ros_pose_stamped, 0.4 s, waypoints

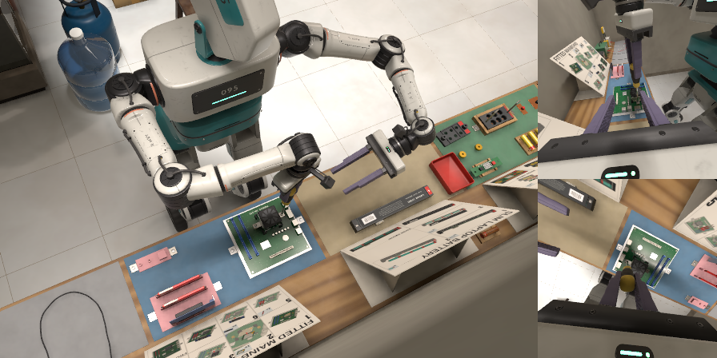R 411 62 200, 0 0 -100, 29 -96 0, 28. L 447 209 226, -1 -90 -43, -100 1 0, 58. Base. Camera 770 -302 1335, -34 27 -90, 46 89 9
right_pose: {position: {x: 0.4110, y: 0.0623, z: 0.2002}, orientation: {x: 0.990, y: 0.144, z: -0.002, w: 0.002}}
right_gripper: {position: 0.0282}
left_pose: {position: {x: 0.4473, y: 0.2088, z: 0.2255}, orientation: {x: 0.595, y: -0.602, z: 0.376, w: 0.377}}
left_gripper: {position: 0.0580}
base: {forward: 0.0000, left: 0.0000, turn_left: 0.000}

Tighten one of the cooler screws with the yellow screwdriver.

right_pose: {position: {x: 0.4106, y: 0.0626, z: 0.1952}, orientation: {x: 0.987, y: -0.162, z: -0.001, w: 0.001}}
right_gripper: {position: 0.0003}
left_pose: {position: {x: 0.4474, y: 0.2089, z: 0.2252}, orientation: {x: 0.595, y: -0.603, z: 0.376, w: 0.377}}
base: {forward: 0.0001, left: 0.0000, turn_left: 0.000}
